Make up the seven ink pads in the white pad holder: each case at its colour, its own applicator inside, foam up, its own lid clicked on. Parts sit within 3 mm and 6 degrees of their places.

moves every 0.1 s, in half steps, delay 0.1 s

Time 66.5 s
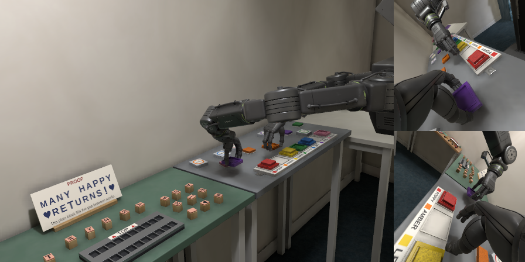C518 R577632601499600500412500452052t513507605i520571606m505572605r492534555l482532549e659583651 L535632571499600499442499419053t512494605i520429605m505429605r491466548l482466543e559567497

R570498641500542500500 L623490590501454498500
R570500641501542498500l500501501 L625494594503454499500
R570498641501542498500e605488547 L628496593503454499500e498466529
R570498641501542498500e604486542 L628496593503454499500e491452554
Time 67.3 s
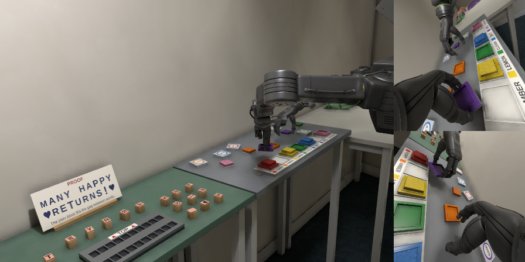C518 R597632642500600500400500493052t513507605i520571606m505572605r492534555l482533550e691580666 L570632598499600498485498401053t512494605i520429605m505429605r491466548l482466543e558557508

R569498640501542498500 L626496592504452498500
R569498640501542498500 L625496594506450499500
R569498640500542500500 L622496594506450499500e519540632
R570498638500542500500e564490501 L622496594504452501500e534536646
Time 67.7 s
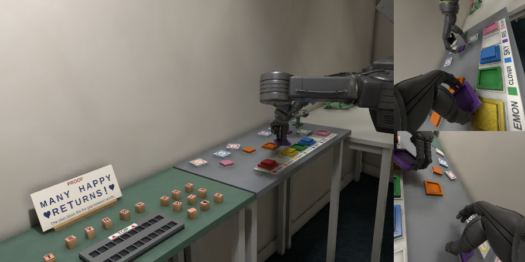C518 R607632664500600500401500515052t513507605i520571606m505572605r492534555l482533550e704578667 L589632612500600498510499400053t512494605i520429605m505429605r491466548l482466543e559562526

R570498638500542500500e555488500 L622496594503452499500t502481498r500499499l500499499e548532653
R570496638503542499500 L624496592503452499500e567522658
R570498638503542499500 L625498591503452499500e584514660
R566498636503542499500 L623498590503452499500e599508653
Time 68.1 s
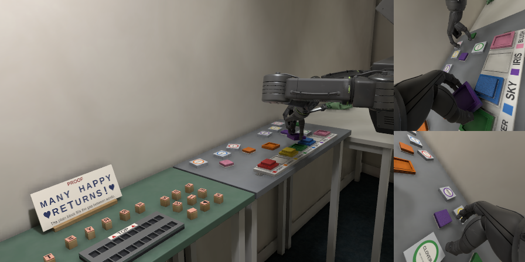C518 R617632686500600500407500537052t513507605i520571606m505572605r492534555l482533550e713577667 L607631628500600499534499406053t513494605i520428605m505429605r491465547l482465543e567566550

R561502623500544500500 L617500584503452499500e611508641
R551506605500542500500 L607504577502454501500e612528621
R536516573500540500500 L587518561502454501500e604534597
R523522546503534499500 L567532544502454501500e594530576
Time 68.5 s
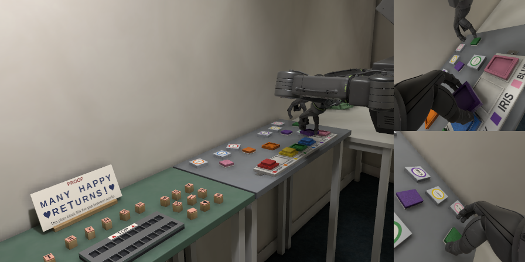C518 R626633704500600499418500557052t513507605i520571606m505572605r492534555l482533550e715576667 L624632641500600499557499418053t513494605i520428605m505429605r491465547l482465543e584569571

R512520522503524499500 L540534526503458499500e577510557
L521532511503464499500e558496540
L508520503502476501500e535494523
Le522492514
